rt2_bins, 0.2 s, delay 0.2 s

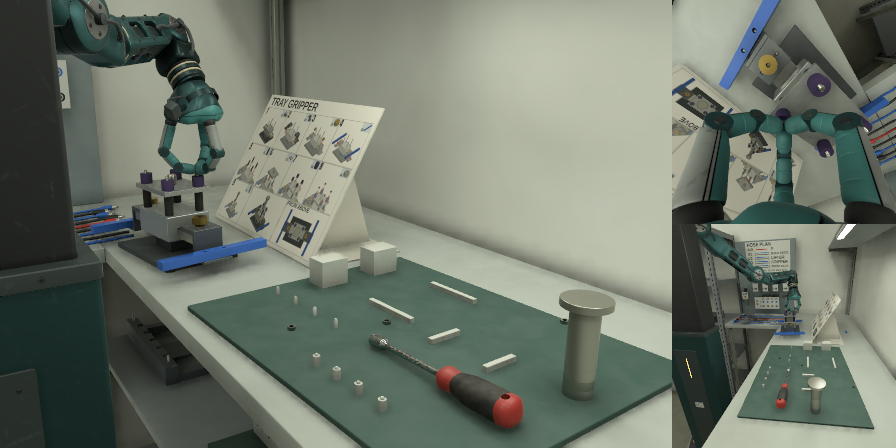R 386 -403 150, 1 0 -100, 94 33 1, 5, tips 0 -11 136, 9 5 136, -9 5 137. Base. Camera -711 -11 361, 82 -51 -26, -53 -85 0

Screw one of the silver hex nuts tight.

0 128 128 128 129 128 117 255 128 128 128 128 128 128 128 128 128 128 128 128
